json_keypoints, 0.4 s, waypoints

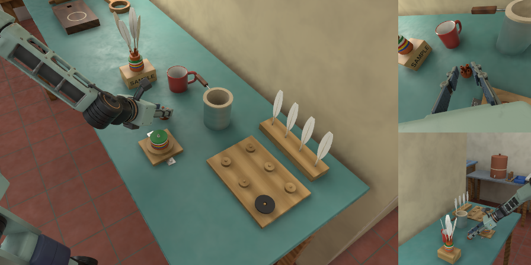R 334 536 38, 31 69 -65, 92 -40 1, 38. Base. Camera 504 -118 693, -5 65 -75, 100 7 0
{"arm": {"points": [297.1, 453.1, 116.4, 307.7, 547.8, 37.9, 360.7, 524.5, 38.3]}, "base": [0.0, 0.0, 0.000]}

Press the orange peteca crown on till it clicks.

{"arm": {"points": [298.1, 454.5, 114.9, 325.7, 541.1, 35.9, 344.0, 533.0, 36.0]}, "base": [0.0, 0.1, 0.000]}
